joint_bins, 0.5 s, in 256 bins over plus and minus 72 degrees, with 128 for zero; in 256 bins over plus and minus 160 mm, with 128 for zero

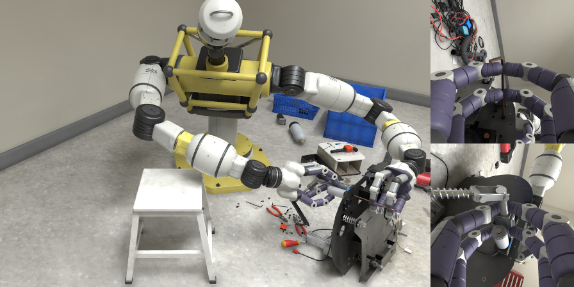R joints 112 -13 -106 68 -7 30 75, 600 532 347, -37 88 -29, -34 17 93, 12, tips 29 -15 234, 29 23 235, -29 28 234, -29 -31 234. L joints 163 118 -138 106 -33 37 -89, 748 697 386, 83 -54 -13, 2 -20 98, 0, tips 30 11 210, 29 -11 211, -29 -9 210, -29 13 211. Torso joints 14. Camera 1892 290 1221, -86 -15 -49, -18 98 2

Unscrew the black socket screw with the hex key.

128 128 128 128 128 128 128 0 128 128 128 128 128 128 128 128 128 128 128 128 100 114 161 140 73 133 195 0 128 127 127 128 130 127 128 131 126 128 126 126 128
